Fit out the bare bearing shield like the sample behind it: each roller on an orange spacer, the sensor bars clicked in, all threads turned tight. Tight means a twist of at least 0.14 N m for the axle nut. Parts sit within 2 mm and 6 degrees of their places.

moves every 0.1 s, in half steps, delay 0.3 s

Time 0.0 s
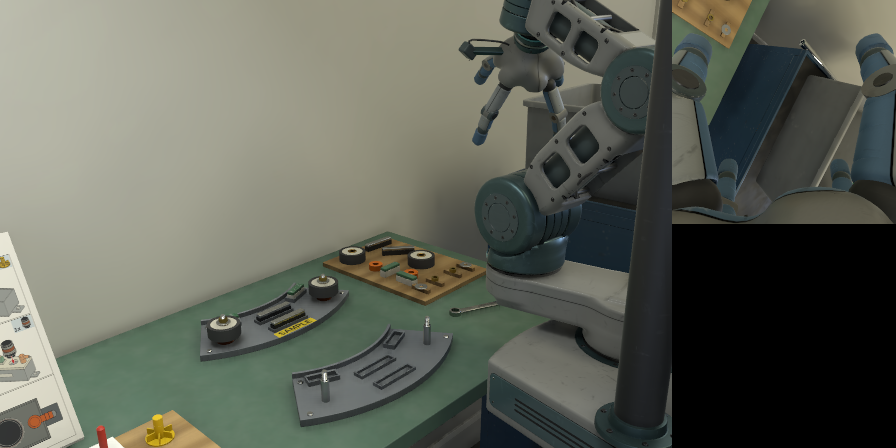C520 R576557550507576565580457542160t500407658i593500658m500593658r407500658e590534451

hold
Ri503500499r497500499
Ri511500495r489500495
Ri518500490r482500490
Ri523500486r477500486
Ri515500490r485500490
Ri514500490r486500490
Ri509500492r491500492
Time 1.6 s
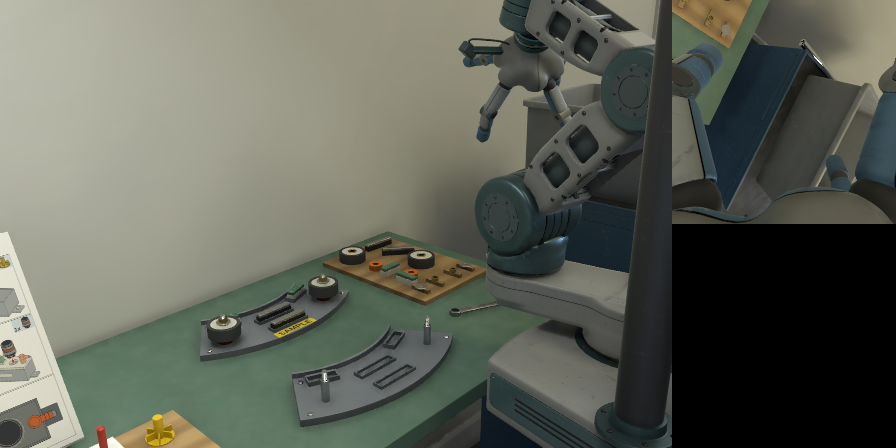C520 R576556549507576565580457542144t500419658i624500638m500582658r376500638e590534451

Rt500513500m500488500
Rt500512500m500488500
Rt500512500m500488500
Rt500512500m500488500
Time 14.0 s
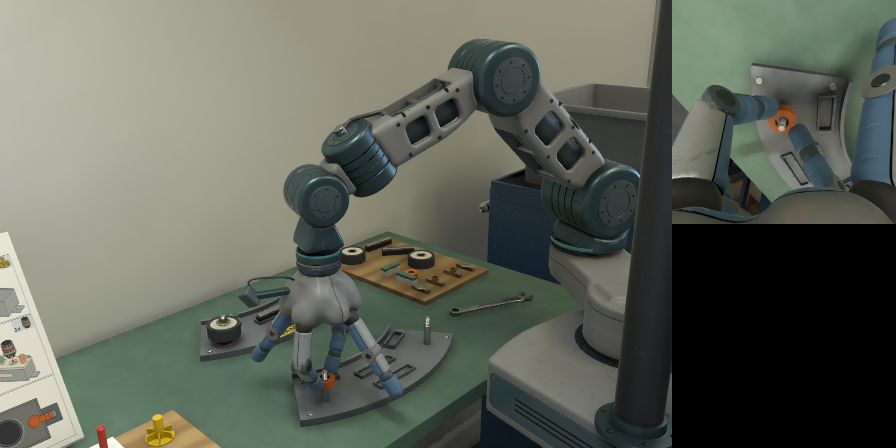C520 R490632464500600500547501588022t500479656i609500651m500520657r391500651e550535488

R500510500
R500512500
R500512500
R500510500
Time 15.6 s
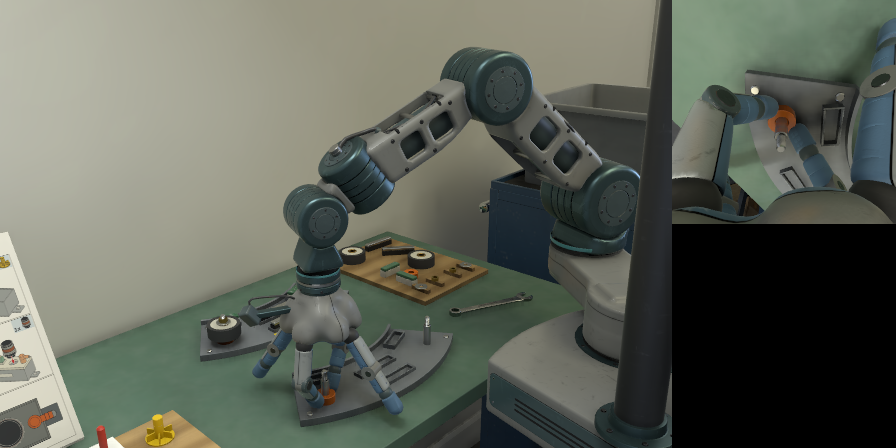C520 R490638464500600500547500588023t500479657i609500651m500520657r391500651e548537487

Rt500497500m500503500
Rt500496500m500504500
hold
Rt500499500i502500499m500503500r498500499
R500488500
R500470500m500502500
R503444504501500503500t500499500i507500495r493500495
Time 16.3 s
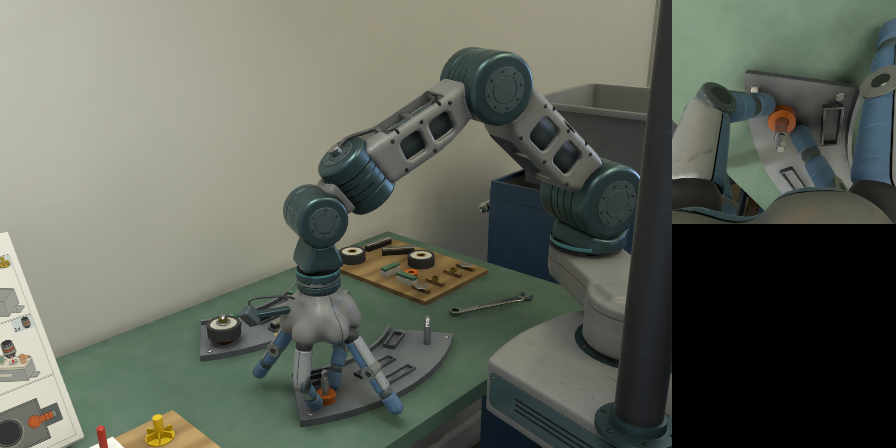C520 R490639464500600500547500588031t500474657i609500651m500524657r391500651e548537487

R503424511500498504500i510500492m500502500r490500492
R509416534504492518500t500498501i510500492r490500492
R515426569508484541500i508500493r492500493
R523440597513478548500i506500495r494500495
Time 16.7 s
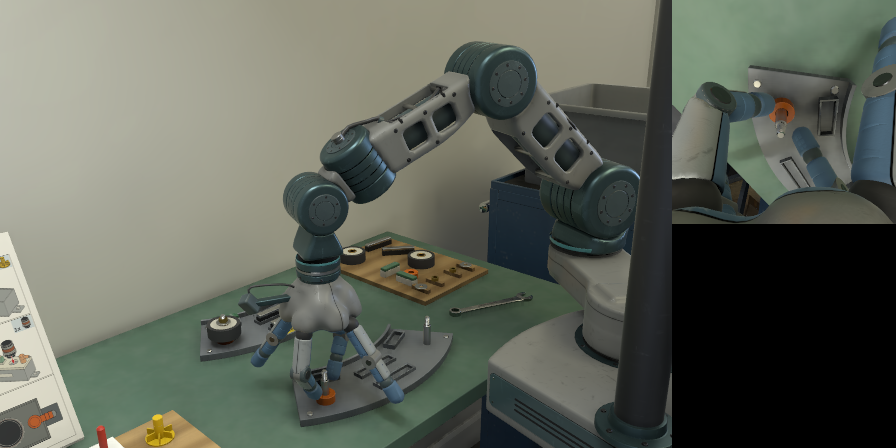C520 R490630465499600500547500589033t500474657i613500648m500526657r387500648e553532489

R526454612518474535500
R519468615519474515500
R517476619520476502500
R518480621521476495500i501500499r499500499
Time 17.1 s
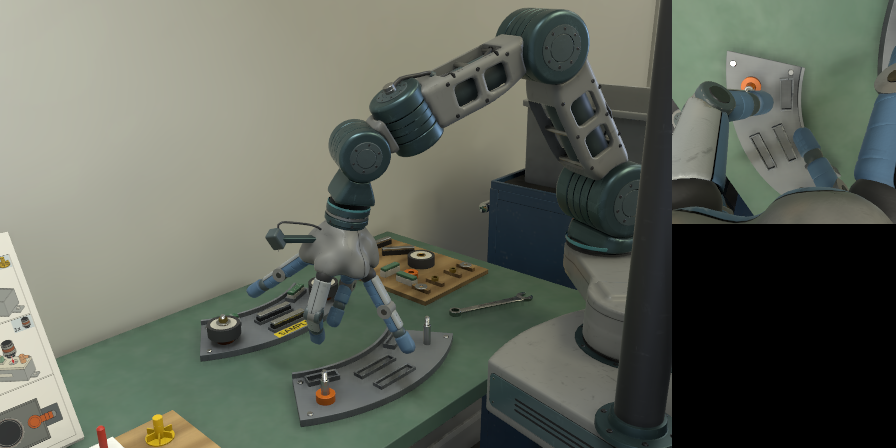C520 R493615481473596505534505594036t500473658i622500640m500527657r378500640e576522496

R520484622520476493500
R519488620519474490500
R518492621519474490500
R518494621518476492500
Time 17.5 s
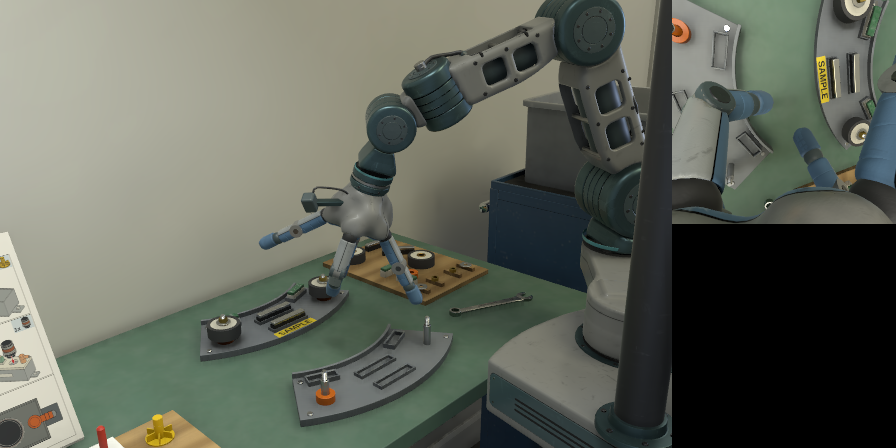C520 R497610506469594512516492598036t500473658i624500639m500527657r376500639e583520502

R520496622518476492500
R521498621516474491500
R519502620516474491500
R518504621516476491500
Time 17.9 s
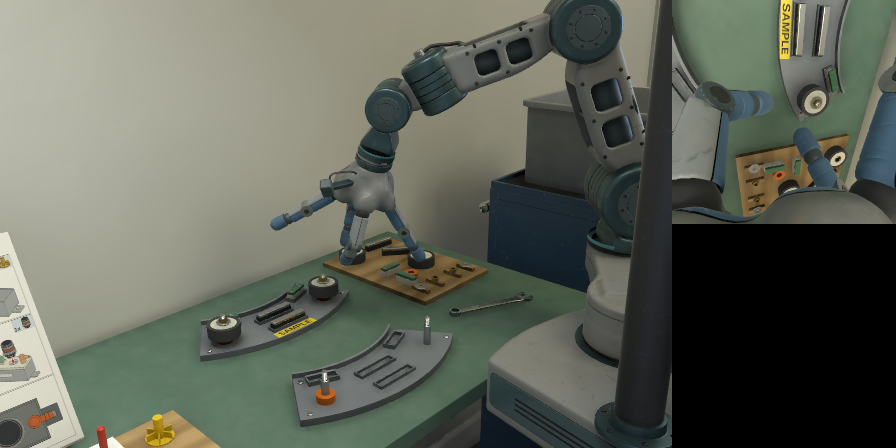C520 R501609532472594519496479598036t500473658i624500638m500527657r376500638e585520507

R520506622516476488500e486522538
R518508621516474488500
R519514620515474490500
R518518621513476489500
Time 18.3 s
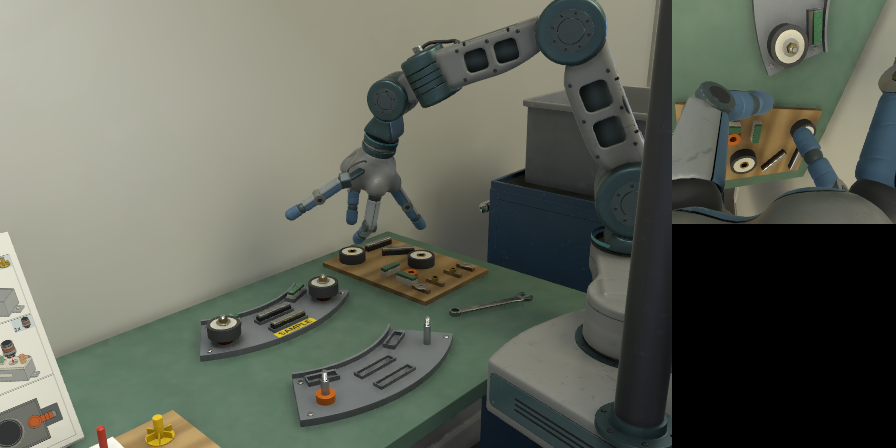C520 R505609558475594525476469592036t500473658i624500638m500527657r376500638e582523515

R519522620509476487500
R516526616499474481500
R513532614480476473500
R509540601469478469500
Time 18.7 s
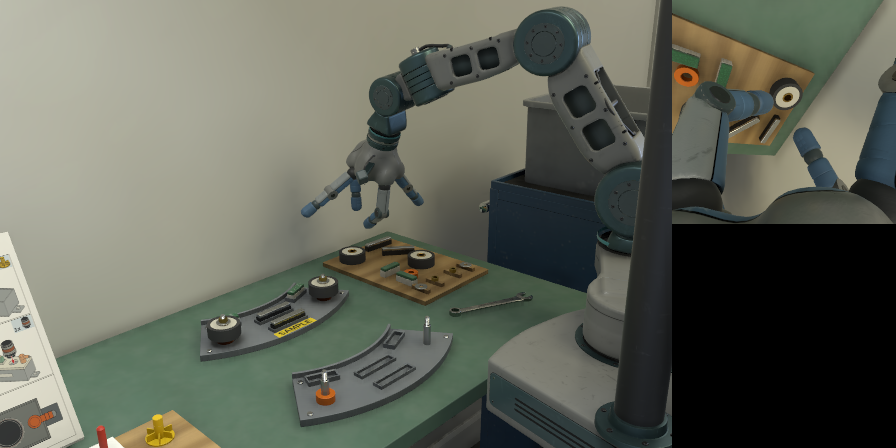C520 R510612584479593529457465583036t500473658i624500638m500527657r376500638e578529526

R506546581465482472500
R508542552474490481500
R505536528487496491500
R503524511495498497500
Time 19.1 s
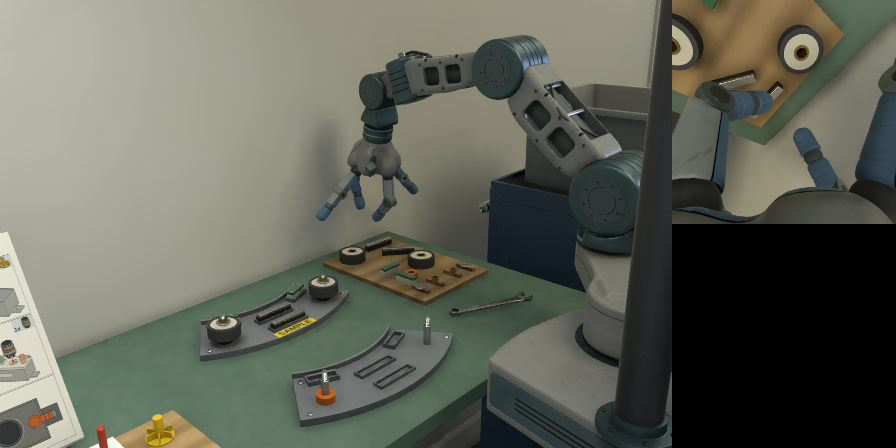C520 R513620606493599510438488577036t500473658i624500638m500527657r376500638e562546547

hold
R499502502
hold
hold
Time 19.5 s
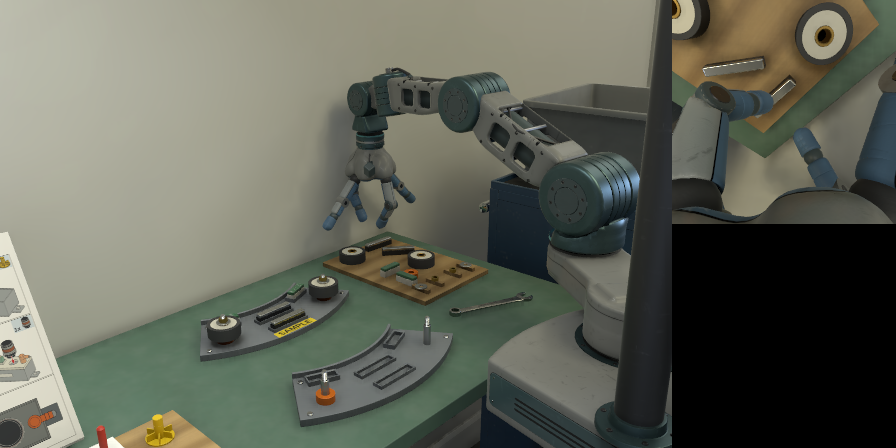C520 R514626611500600499434500575036t500473658i624500638m500527657r376500638e557555553

R500508496t500506500m500496501
R500516491
R500520487t500506499m500496500
R500520487t500504500m500494500
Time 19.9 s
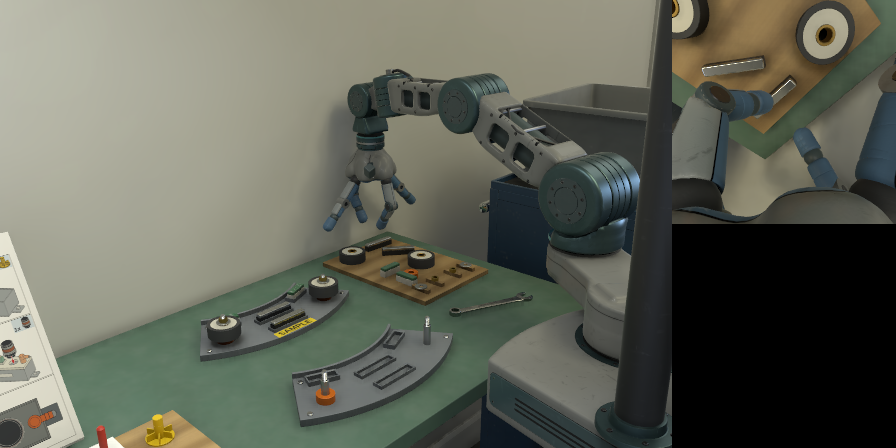C520 R514627611500600500434500575036t500473658i624500638m500527657r376500638e557555553

R500520491t500503499m500495498r501500500
R500522496t500501500m500497500r500500499
R499524497r500500499
R500524500
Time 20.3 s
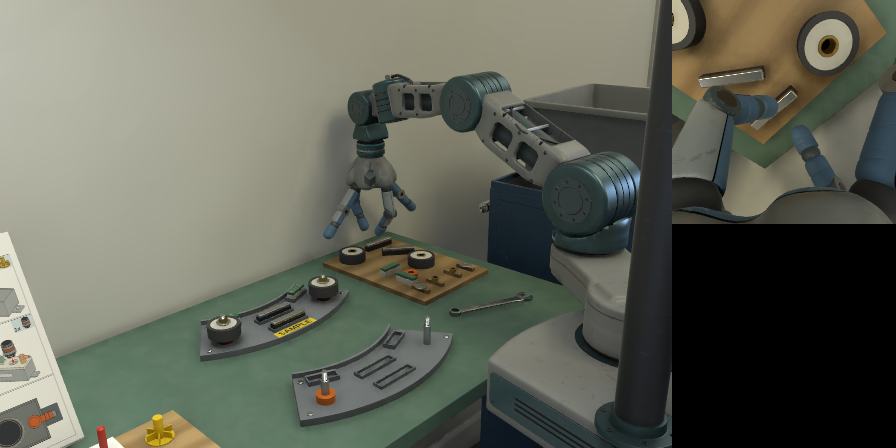C520 R514631608500600500434500575023t500480657i624500638m500522658r376500638e558554552

R500522500r501500501e500514504
R500518500r501500502e500512504
R500510500e502508501
Rr499500499
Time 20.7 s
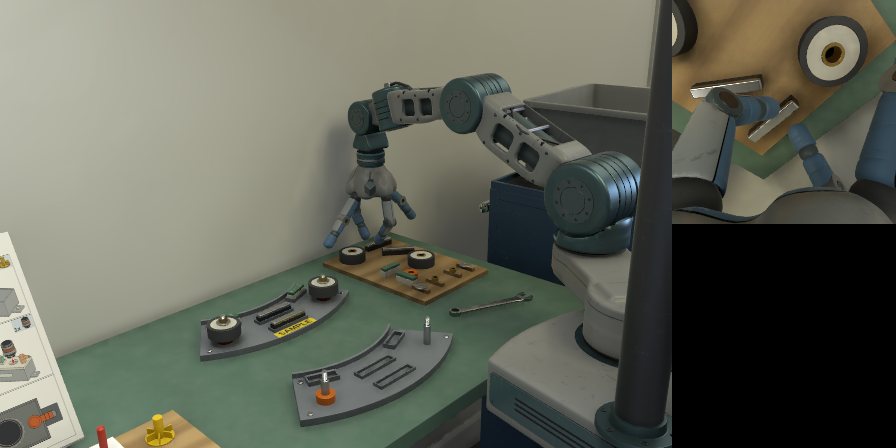C520 R514636608500600500434500575020t500481657i624500638m500520658r377500638e558556552

hold
hold
Rt500504500m500495500
hold
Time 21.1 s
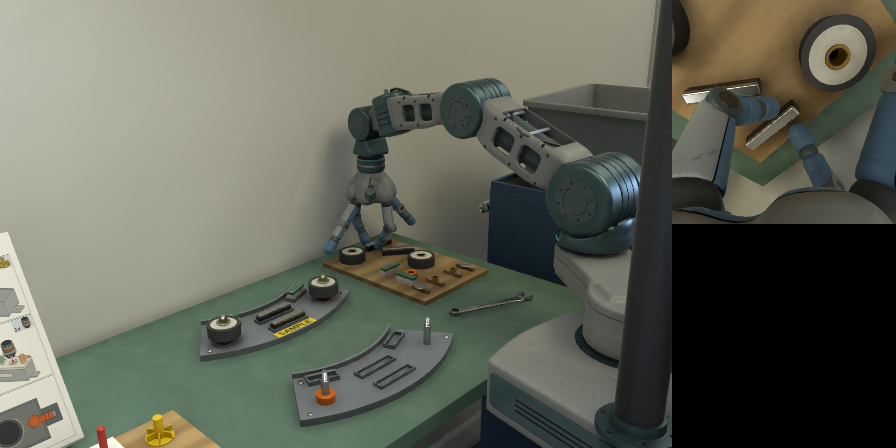C520 R514638608500600500434500575020t500481657i624500638m500520658r377500639e558557553

Rt500505500m500495500
Rt500505500m500495500
Rt500505500m500495500
Rt500501500m500498499
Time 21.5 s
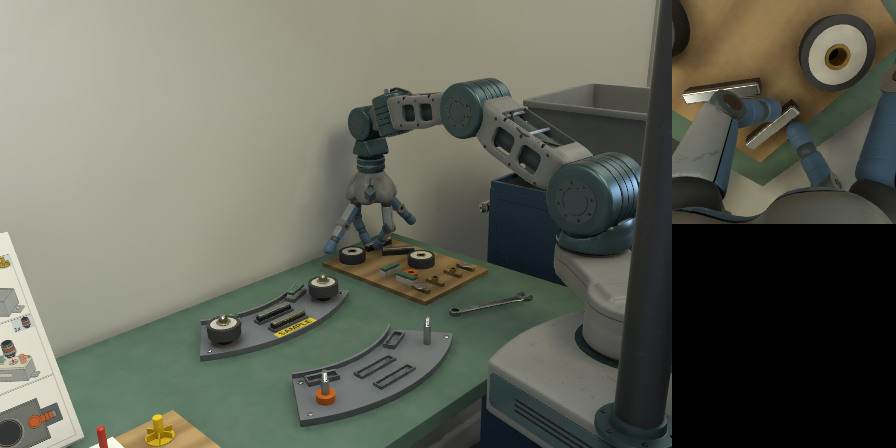C520 R514638608500600500434500575012t500484657i624500638m500516658r376500638e558557553

Rt500509494i498500501m500483490r502500501
Rt500519487i495500504m500470478r505500504
Rt500525482i493500506m500462470r507500506
Ri493500505r507500505
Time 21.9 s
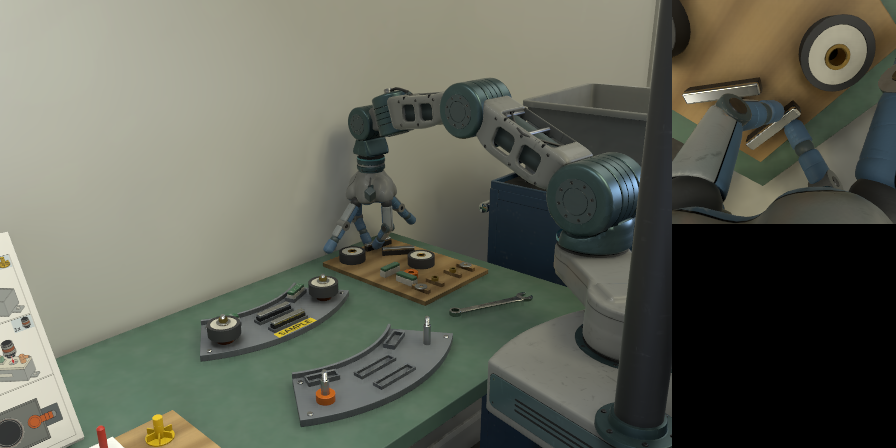C520 R514638608500600500434500575008t500487658i624500639m500514658r376500639e558557553

R500488500t500523484i493500505r507500505
R500468500i493500505r507500505
R500442491504500502500t500523485i493500505r507500505
R501418478509500505500i493500505r507500505
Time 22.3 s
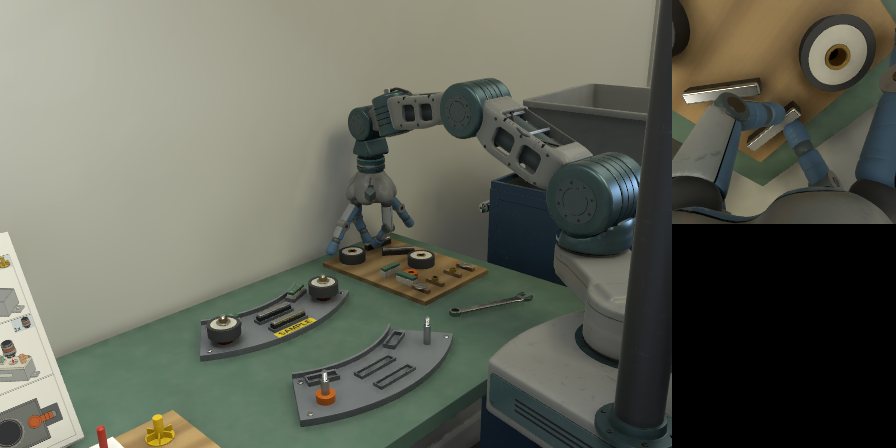C520 R514637608500600500434500575005t500488656i615500645m500512657r385500645e558557552

R501416460519500511500i493500504r507500504
R501434439531500519500i493500504r507500504
R504452422538500526500i492500504r508500504
R504460404533498523500
